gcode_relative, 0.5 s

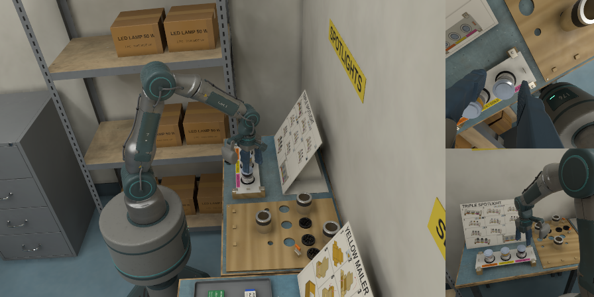R 451 100 127, -8 -6 -99, -77 -63 10, 60. Base. Camera 389 -1159 1183, -2 80 -60, 99 -5 -10

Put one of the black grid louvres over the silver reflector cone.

G91 G1 X73.4 Y-91.2 Z1.9 A0.4 B-0.3 C-15.8 S60.5
